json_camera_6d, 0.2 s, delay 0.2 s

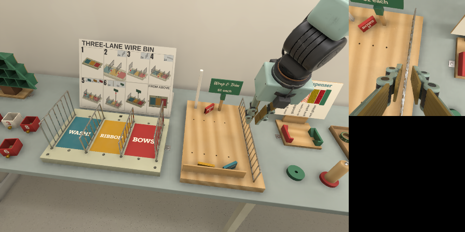R 290 6 730, -2 47 88, 99 11 -3, 21. Camera 603, 6 -73 -68
{"arm": {"position": [0.290, 0.006, 0.730], "rotation": [0.115, -0.874, 0.472, 0.993, 0.113, -0.034], "gripper": 0.021}}

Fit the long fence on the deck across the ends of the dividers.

{"arm": {"position": [0.290, 0.017, 0.740], "rotation": [0.113, -0.874, 0.472, 0.994, 0.106, -0.040], "gripper": 0.021}}
